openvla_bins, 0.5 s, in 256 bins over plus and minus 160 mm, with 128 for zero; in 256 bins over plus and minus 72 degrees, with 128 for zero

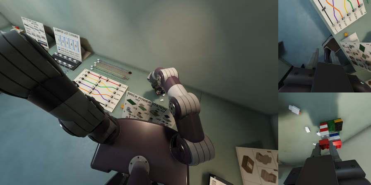R 197 -41 948, 44 32 84, -31 -82 48, 30. L -362 31 588, 0 50 87, 95 -27 15, 38. Base. Head 12 60. Camera 926, 0 -50 -87

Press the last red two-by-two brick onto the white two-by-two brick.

125 126 135 128 127 126 56 128 128 128 128 128 128 104 128 128 128 128 128
